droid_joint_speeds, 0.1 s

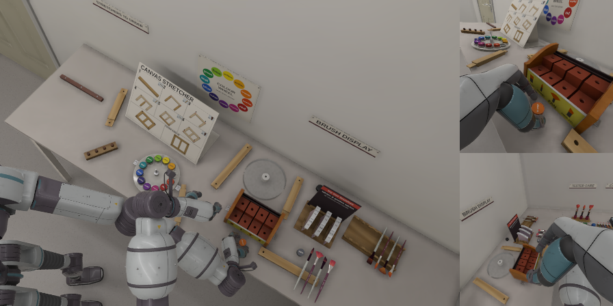R joints 96 19 -71 109 42 -98 123, 707 134 443, 31 48 -82, 82 -57 -2, 30, tips 21 23 153, 21 93 155, 9 54 93. L joints 73 -5 -72 37 12 -104 170, 871 59 26, 54 29 -79, 48 -88 0, 24, tips 22 -27 153, 22 -90 154, 8 -54 93. Torso joints 547. Base. Camera 617 -252 1682, 13 41 -90, 99 -10 10

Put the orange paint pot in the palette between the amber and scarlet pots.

[0.00, 0.00, 0.00, 0.00, 0.00, 0.00, 0.00, 0.74, 0.000, 0.000, 0.000, 0.000, 0.000, 0.000, 0.000, 0.000, 0.000, 0.03, 0.00, -0.09, -0.04, 0.10, 0.04, 0.03, 0.84, 0.000, -0.012, 0.000, 0.000, 0.011, 0.000, 0.000, 0.000, 0.000, 0.000, 0.000, 0.000, 0.00]
